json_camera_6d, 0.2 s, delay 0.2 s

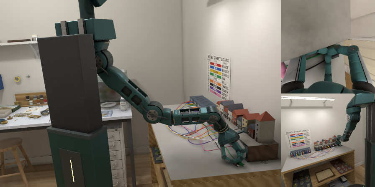R 440 306 1016, 34 89 -32, -58 -7 -81, 1, tips 0 -11 137, 5 3 134, -8 5 134. Base. Camera 572, -7 -97 -24
{"arm": {"position": [0.440, 0.306, 1.016], "rotation": [0.742, -0.456, -0.491, -0.580, -0.071, -0.811], "gripper": 0.001, "thumb": [0.000, -0.011, 0.137], "index": [0.005, 0.003, 0.134], "middle": [-0.008, 0.005, 0.134]}, "base": [0.000, 0.000, 0.000]}

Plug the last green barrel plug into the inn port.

{"arm": {"position": [0.423, 0.277, 1.007], "rotation": [0.742, -0.457, -0.491, -0.580, -0.069, -0.812], "gripper": 0.000, "thumb": [0.000, -0.003, 0.132], "index": [0.001, 0.001, 0.131], "middle": [-0.001, 0.000, 0.130]}, "base": [0.000, 0.000, 0.000]}
